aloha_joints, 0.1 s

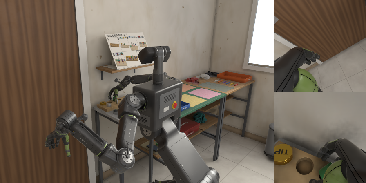R joints 87 42 -95 73 -100 42 -133, 658 -203 51, 2 37 -93, 100 -7 -1, 52, tips 15 13 124, 23 80 126, 6 80 125, -10 40 66, -21 39 60. L joints -48 42 94 114 90 -98 -24, 156 569 124, 0 0 -100, -100 0 0, 96, tips 15 12 123, 21 -106 124, 4 -106 125, -13 -107 122, -28 -104 102. Torso joints 323. Base. Camera -716 1004 711, 63 -71 -31, -75 -67 0
[-0.838, 0.729, 1.642, 1.987, 1.564, -1.715, -0.427, 1.00, 0.015, 0.012, 0.123, 0.021, -0.106, 0.124, 0.004, -0.106, 0.125, -0.013, -0.107, 0.122, -0.028, -0.104, 0.102, 1.513, 0.726, -1.653, 1.268, -1.737, 0.727, -2.315, 0.54, 0.015, 0.013, 0.124, 0.023, 0.080, 0.126, 0.006, 0.080, 0.125, -0.010, 0.040, 0.066, -0.021, 0.039, 0.060, 0.323, 0.000, 0.000, 0.000]

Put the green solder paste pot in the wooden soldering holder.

[-0.838, 0.729, 1.642, 1.988, 1.564, -1.715, -0.427, 1.00, 0.015, 0.012, 0.123, 0.021, -0.106, 0.124, 0.004, -0.106, 0.125, -0.013, -0.107, 0.122, -0.028, -0.104, 0.102, 1.511, 0.730, -1.652, 1.267, -1.734, 0.726, -2.322, 0.54, 0.015, 0.013, 0.124, 0.023, 0.081, 0.126, 0.006, 0.080, 0.125, -0.010, 0.040, 0.066, -0.021, 0.040, 0.060, 0.323, 0.000, 0.000, 0.000]
